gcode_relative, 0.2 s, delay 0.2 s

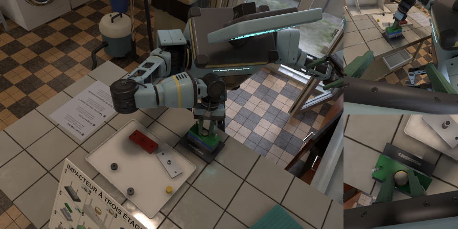R 393 -155 99, 31 -6 -95, -18 -98 0, 29. L 316 283 286, 5 -89 -45, -100 -4 -3, 110. Base. Camera 949 -439 950, -60 15 -78, 16 98 6

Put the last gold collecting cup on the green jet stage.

T1 G91 G1 X0.0 Y0.0 Z0.0 A0.0 B0.0 C0.0 S44.0
